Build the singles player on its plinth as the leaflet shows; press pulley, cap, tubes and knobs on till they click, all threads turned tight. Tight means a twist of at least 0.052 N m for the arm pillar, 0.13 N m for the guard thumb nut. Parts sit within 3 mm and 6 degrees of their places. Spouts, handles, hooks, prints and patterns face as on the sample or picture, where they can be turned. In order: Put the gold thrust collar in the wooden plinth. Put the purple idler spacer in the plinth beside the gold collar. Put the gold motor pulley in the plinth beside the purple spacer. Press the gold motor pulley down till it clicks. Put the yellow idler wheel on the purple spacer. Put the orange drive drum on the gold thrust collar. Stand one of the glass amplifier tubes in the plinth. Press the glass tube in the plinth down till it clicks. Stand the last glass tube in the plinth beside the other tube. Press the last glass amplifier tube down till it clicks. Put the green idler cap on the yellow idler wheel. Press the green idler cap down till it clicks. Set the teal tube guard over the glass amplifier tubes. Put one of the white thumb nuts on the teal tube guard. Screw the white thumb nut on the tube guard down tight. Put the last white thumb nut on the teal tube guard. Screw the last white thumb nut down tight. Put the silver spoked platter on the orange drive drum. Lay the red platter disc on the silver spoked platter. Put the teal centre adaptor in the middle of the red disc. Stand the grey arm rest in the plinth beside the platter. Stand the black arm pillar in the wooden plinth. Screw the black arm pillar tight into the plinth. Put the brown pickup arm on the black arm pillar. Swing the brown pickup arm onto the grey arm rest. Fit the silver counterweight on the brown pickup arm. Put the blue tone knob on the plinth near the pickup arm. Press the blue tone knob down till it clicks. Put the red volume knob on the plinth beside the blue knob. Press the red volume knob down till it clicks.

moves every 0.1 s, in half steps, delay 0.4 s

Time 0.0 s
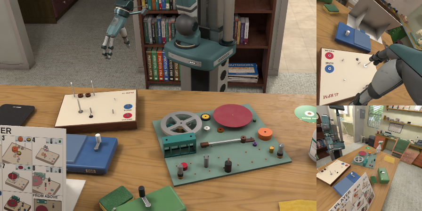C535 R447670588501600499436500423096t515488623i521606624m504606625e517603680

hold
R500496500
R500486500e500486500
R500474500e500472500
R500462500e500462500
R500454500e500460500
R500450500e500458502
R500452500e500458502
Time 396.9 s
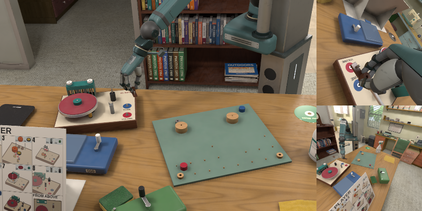C535 R455698564501600500415501447011t516534625i524559625m506560625e545611627

R468530523
R487528509
R497514505
hold
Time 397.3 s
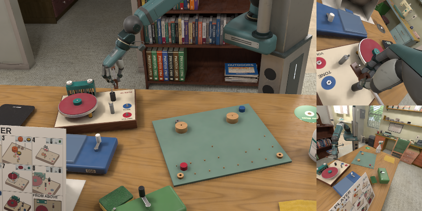C535 R438696575501600500411501455011t515534625i524559625m506560625e537623631

hold
hold
hold
R502498500502496502500
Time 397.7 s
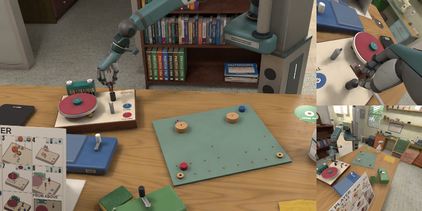C535 R435701577501600500410501456011t515534625i524559625m506560625e536626631

R502498500505492503500
R502500500507490503500
R502500500507490503500
hold
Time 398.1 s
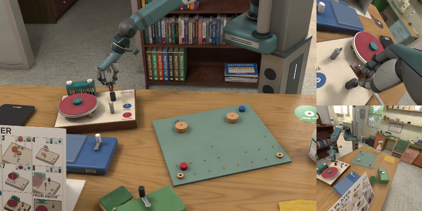C535 R435701577500600501411501455011t515534625i524559625m506560625e536626631

R502500500
R502506500
R500512500
R500518502
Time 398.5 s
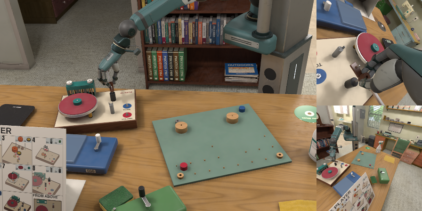C535 R435701577498600505414501449011t515534625i524559625m506560625e536626631

R500522502
R500526502
R500526500
R500516500
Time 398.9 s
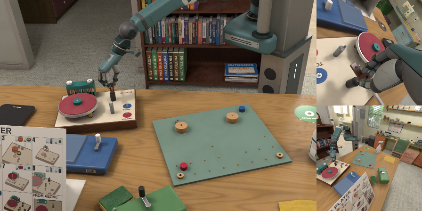C535 R436703577498600505414501449011t515534625i524559625m506560625e536627631

hold
hold
Rt499512496i499495498m500493497
Rt500504499i500498499m500498499
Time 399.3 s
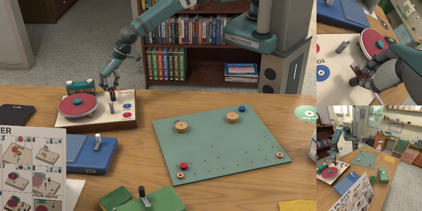C535 R436708577498600505414501449011t515534625i524559625m506560625e535630631

Rt500499500i500501500m500501500
R500500500t500497500i500504500m500503500
Rt500496500i500505500m500505500
hold
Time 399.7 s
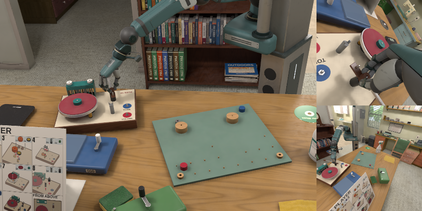C535 R436708577498600505414501449011t515533625i524559625m507560625e535630631

Rt501497500i500503500m500502500
Rt501499500
R500496502m500499500
R502480502
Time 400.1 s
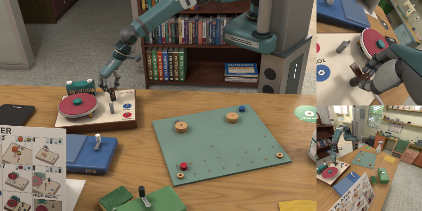C535 R436708577498600505414501449019t515530625i524563625m507565625e535630631

R507462505
R519454514498502500500
R534458528498506498500t500498500i500502500m500503500
R551472539495510497500
R558490545495510497500m500502500
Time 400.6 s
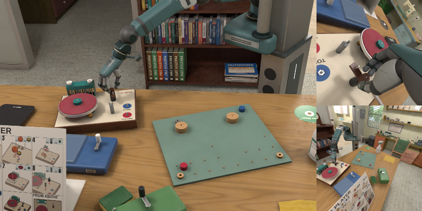C535 R436707577498600505414501449022t515528625i524565625m506565625e535629631

R551498539496508499500
R536500525498506498500
R519502513
R505502505500502498500
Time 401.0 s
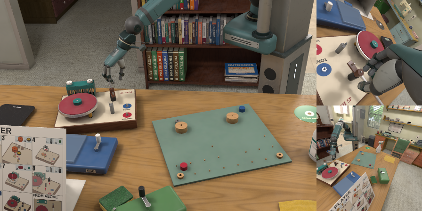C535 R443699582499600502412500453025t515527625i524567625m507567625e540612634

hold
hold
hold
B508500506
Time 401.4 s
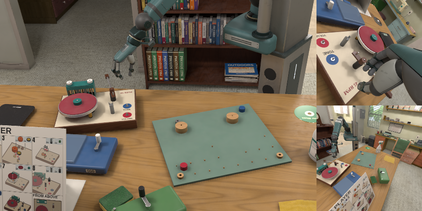C535 R451699588500600500410500457026t515526625i524567625m507568625e545603637

B521500516
B536501526
R498500500 B547501533
R500500498 B555502539
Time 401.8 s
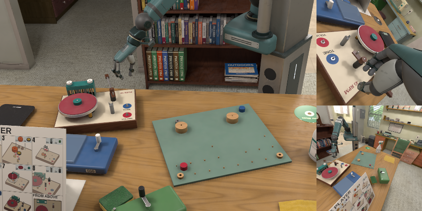C535 R451699588500600500410500457026t515526625i524567625m507568625e544603637

B559502542
B559502543
R500500500 B554502540
B546501535
